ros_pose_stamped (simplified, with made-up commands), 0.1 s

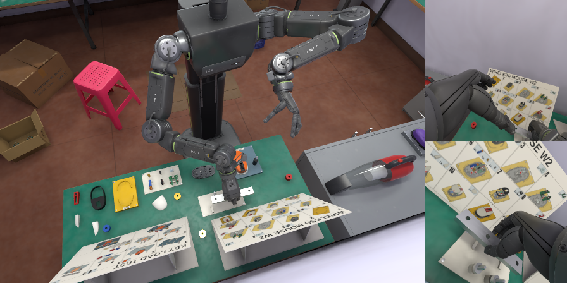R 583 -144 93, 0 1 -100, 100 -9 0, 22, tips 14 20 106, 18 55 107, 3 55 107, -8 34 56, -17 33 50. L 502 35 370, 42 -62 -66, -85 -53 -5, 81, tips 13 10 103, 18 -89 104, 3 -89 105, -11 -90 102, -24 -88 86. Base. Camera 823 -335 1028, -46 19 -87, 37 93 0
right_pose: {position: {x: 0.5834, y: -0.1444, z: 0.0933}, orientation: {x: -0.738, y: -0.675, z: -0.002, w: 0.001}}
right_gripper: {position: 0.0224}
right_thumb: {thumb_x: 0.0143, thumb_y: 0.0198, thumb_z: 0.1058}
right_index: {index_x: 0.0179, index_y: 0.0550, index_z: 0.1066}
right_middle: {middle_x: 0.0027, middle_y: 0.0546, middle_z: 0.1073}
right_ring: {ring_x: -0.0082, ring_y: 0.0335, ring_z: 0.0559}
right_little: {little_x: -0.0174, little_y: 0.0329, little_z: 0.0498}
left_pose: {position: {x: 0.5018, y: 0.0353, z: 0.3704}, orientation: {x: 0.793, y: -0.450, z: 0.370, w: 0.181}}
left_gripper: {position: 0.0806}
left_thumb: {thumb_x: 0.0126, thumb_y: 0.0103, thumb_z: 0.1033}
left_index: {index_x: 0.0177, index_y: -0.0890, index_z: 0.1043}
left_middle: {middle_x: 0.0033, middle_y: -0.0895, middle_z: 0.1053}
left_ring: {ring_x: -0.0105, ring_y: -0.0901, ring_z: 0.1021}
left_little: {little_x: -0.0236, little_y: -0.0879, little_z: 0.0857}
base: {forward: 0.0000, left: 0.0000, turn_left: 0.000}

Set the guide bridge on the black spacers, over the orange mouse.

right_pose: {position: {x: 0.5522, y: -0.0984, z: 0.1155}, orientation: {x: -0.738, y: -0.675, z: -0.001, w: 0.001}}
right_gripper: {position: 0.0074}
right_thumb: {thumb_x: 0.0153, thumb_y: 0.0458, thumb_z: 0.0978}
right_index: {index_x: 0.0172, index_y: 0.0415, index_z: 0.1025}
right_middle: {middle_x: 0.0033, middle_y: 0.0452, middle_z: 0.1038}
right_ring: {ring_x: -0.0081, ring_y: 0.0335, ring_z: 0.0555}
right_little: {little_x: -0.0177, little_y: 0.0331, little_z: 0.0495}
left_pose: {position: {x: 0.5022, y: 0.0362, z: 0.3703}, orientation: {x: 0.793, y: -0.450, z: 0.370, w: 0.181}}
